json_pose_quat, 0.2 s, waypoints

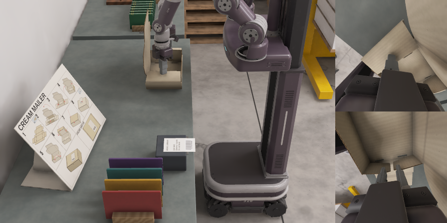R 421 -160 78, 1 0 -100, 100 -4 1, 28. L 430 85 91, -1 6 -100, 60 -80 -5, 0. Base. Camera 357 1808 1103, 3 -81 -58, -100 -1 -3
{"right": {"position": [0.421, -0.160, 0.078], "rotation": [0.003, 0.720, 0.694, 0.003], "gripper": 0.028}, "left": {"position": [0.430, 0.085, 0.091], "rotation": [0.030, -0.948, -0.317, -0.005], "gripper": 0.000}, "base": [0.000, 0.000, 0.000]}

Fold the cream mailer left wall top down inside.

{"right": {"position": [0.419, -0.159, 0.072], "rotation": [-0.002, 0.721, 0.693, 0.000], "gripper": 0.030}, "left": {"position": [0.429, 0.086, 0.077], "rotation": [0.035, -0.948, -0.318, -0.007]}}
